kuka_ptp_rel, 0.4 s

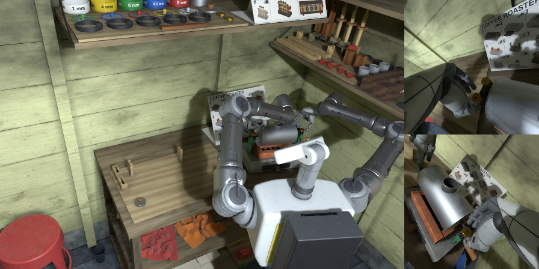R joints 92 76 -85 99 100 -49 8, 717 -316 243, 0 0 -100, 83 56 0, 32, tips 15 27 135, 26 75 136, 7 75 135, -11 43 71. L joints 118 20 -103 81 98 -95 137, 684 -35 244, 0 0 -100, -49 -87 0, 32, tips 15 -27 134, 26 -75 135, 7 -75 135, -11 -43 71. Torso joints 649. Base. Camera -679 480 1202, 81 -14 -58, -12 -99 7

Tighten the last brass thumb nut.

R: PTP_REL {A1 -0.89, A2 -0.11, A3 -0.18, A4 0.31, A5 -0.83, A6 0.92, A7 0.31}
R: GRIP(31.2)
L: PTP_REL {A1 -0.79, A2 -0.30, A3 -0.26, A4 0.40, A5 -0.60, A6 0.52, A7 0.82}
L: GRIP(31.3)
